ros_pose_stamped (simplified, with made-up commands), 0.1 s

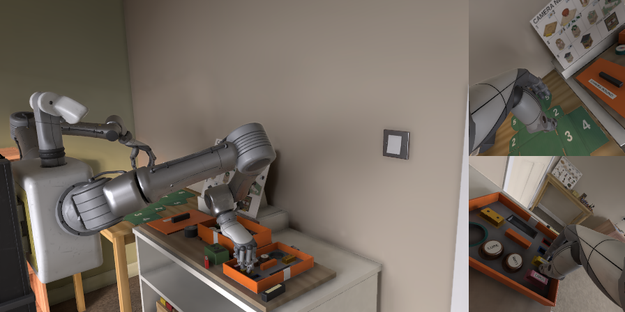R 510 -249 57, 0 0 -100, 1 -100 0, 3, tips 16 37 134, 17 63 136, 7 49 68, -12 46 61. L 548 522 236, 0 0 -100, -100 7 0, 54, tips 13 -16 134, 25 -86 135, 6 -86 135, -11 -87 131. Base. Camera -212 -1167 665, 59 78 -21, 79 -61 -4
right_pose: {position: {x: 0.5100, y: -0.2487, z: 0.0566}, orientation: {x: 1.000, y: 0.005, z: 0.000, w: 0.002}}
right_gripper: {position: 0.0025}
right_thumb: {thumb_x: 0.0163, thumb_y: 0.0371, thumb_z: 0.1343}
right_index: {index_x: 0.0173, index_y: 0.0630, index_z: 0.1358}
right_middle: {middle_x: 0.0073, middle_y: 0.0487, middle_z: 0.0676}
right_ring: {ring_x: -0.0116, ring_y: 0.0461, ring_z: 0.0605}
left_pose: {position: {x: 0.5485, y: 0.5221, z: 0.2359}, orientation: {x: -0.684, y: 0.730, z: 0.001, w: 0.000}}
left_gripper: {position: 0.0539}
left_thumb: {thumb_x: 0.0129, thumb_y: -0.0158, thumb_z: 0.1337}
left_index: {index_x: 0.0247, index_y: -0.0858, index_z: 0.1353}
left_middle: {middle_x: 0.0064, middle_y: -0.0860, middle_z: 0.1351}
left_ring: {ring_x: -0.0112, ring_y: -0.0869, ring_z: 0.1313}
base: {forward: 0.0000, left: 0.0000, turn_left: 0.000}

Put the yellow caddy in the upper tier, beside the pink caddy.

right_pose: {position: {x: 0.5100, y: -0.2484, z: 0.0562}, orientation: {x: 1.000, y: 0.005, z: 0.000, w: 0.002}}
right_gripper: {position: 0.0031}
right_thumb: {thumb_x: 0.0163, thumb_y: 0.0361, thumb_z: 0.1343}
right_index: {index_x: 0.0172, index_y: 0.0640, index_z: 0.1358}
right_middle: {middle_x: 0.0072, middle_y: 0.0486, middle_z: 0.0679}
right_ring: {ring_x: -0.0116, ring_y: 0.0462, ring_z: 0.0605}
left_pose: {position: {x: 0.5486, y: 0.5221, z: 0.2357}, orientation: {x: -0.684, y: 0.730, z: 0.001, w: 0.000}}
left_gripper: {position: 0.0541}
left_thumb: {thumb_x: 0.0128, thumb_y: -0.0155, thumb_z: 0.1335}
left_index: {index_x: 0.0247, index_y: -0.0855, index_z: 0.1350}
left_middle: {middle_x: 0.0063, middle_y: -0.0862, middle_z: 0.1348}
left_ring: {ring_x: -0.0112, ring_y: -0.0872, ring_z: 0.1313}
base: {forward: -0.0001, left: 0.0001, turn_left: 0.000}
